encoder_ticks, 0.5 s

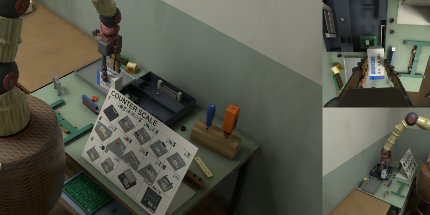R joints 12 22 38 90 0 30 95, 570 -112 158, 1 0 -100, -96 29 -1, 46. Torso joints 409. Base. Camera -845 -790 1367, 72 22 -66, 36 -93 8
2183,2300,2477,3069,2049,2387,3132,46,409,0,0,2048

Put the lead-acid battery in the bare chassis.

2331,2356,2463,3012,2038,2404,3024,38,410,0,0,2048
